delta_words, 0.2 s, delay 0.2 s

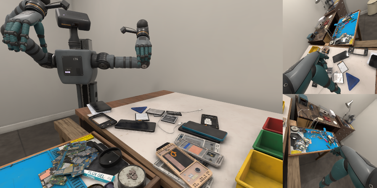R -379 -34 513, 0 100 0, 2 0 -100, 96, tips 15 -12 123, 21 106 124, 4 106 125, -13 107 122, -28 104 102. L -8 19 702, 0 100 0, -2 0 100, 80, tips 15 12 123, 17 -106 124, 4 -59 107, -12 -60 112, -26 -74 109. Camera 269, 0 24 97, 100 -1 0

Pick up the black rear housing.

R right 0 tipaway 0 L right 0 tipaway 0 close 8t500500500i498500500m502516468r502521458l504536452
